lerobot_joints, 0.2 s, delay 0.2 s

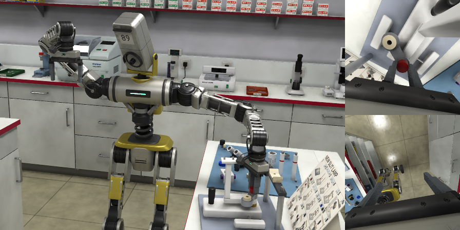R joints -5 132 43 104 -39 105 -140, 301 -269 483, 0 0 -100, 0 -100 0, 110. L joints 61 72 -62 69 -99 88 -67, 436 543 129, 0 0 -100, -88 -47 0, 29. Torso joints 421. Base. Camera 1959 426 846, -95 -13 -28, -15 99 4
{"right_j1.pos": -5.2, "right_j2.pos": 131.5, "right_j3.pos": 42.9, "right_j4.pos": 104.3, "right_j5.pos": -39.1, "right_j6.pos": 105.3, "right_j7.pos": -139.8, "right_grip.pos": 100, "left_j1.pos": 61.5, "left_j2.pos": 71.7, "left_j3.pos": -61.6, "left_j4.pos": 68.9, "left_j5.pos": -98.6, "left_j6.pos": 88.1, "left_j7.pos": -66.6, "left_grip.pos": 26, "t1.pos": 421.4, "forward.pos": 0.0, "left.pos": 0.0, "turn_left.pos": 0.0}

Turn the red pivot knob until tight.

{"right_j1.pos": -5.2, "right_j2.pos": 131.5, "right_j3.pos": 42.9, "right_j4.pos": 104.3, "right_j5.pos": -39.1, "right_j6.pos": 105.3, "right_j7.pos": -139.8, "right_grip.pos": 100, "left_j1.pos": 61.2, "left_j2.pos": 71.8, "left_j3.pos": -61.4, "left_j4.pos": 68.9, "left_j5.pos": -98.1, "left_j6.pos": 87.7, "left_j7.pos": -66.8, "left_grip.pos": 35, "t1.pos": 421.4, "forward.pos": 0.0, "left.pos": 0.0, "turn_left.pos": 0.0}
